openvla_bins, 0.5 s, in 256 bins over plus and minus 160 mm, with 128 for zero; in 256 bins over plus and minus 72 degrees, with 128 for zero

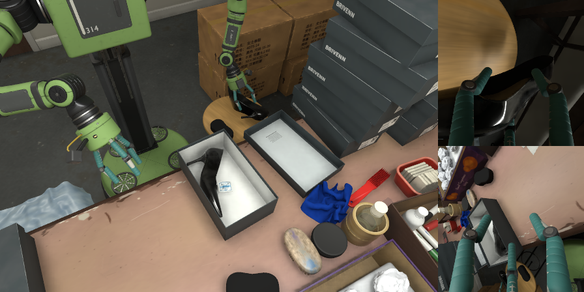R -218 60 708, 49 79 37, -85 53 -1, 70. L 126 -199 1356, 40 80 46, 89 -21 -41, 74. Camera 1594, 0 -60 -80

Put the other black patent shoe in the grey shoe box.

128 128 128 128 128 128 176 123 126 111 125 131 128 142
